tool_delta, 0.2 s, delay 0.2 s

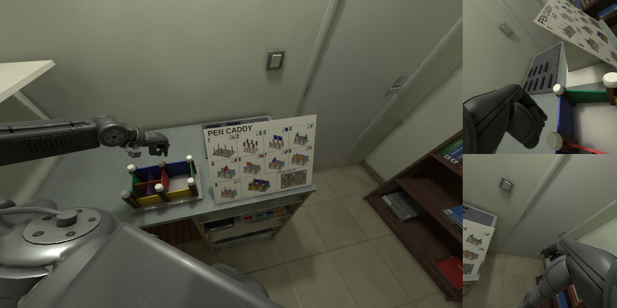R 429 113 254, 0 100 0, 39 0 92, 81, tips 13 -11 103, 18 89 104, 3 90 105, -10 90 102, -24 88 86. L -252 440 384, 0 100 0, -63 1 -78, 0, tips 17 -37 68, 14 -40 105, 5 -37 62, -9 -33 56, -18 -32 50. Base. Head 23 49. Camera 600, 0 75 66, 100 0 0

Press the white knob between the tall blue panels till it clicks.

R500501501500500500500t500500500i500500500m500500500r500500500 L482523519500500488501t501500500i500499501m500500500r500501500l500500500 B500500500
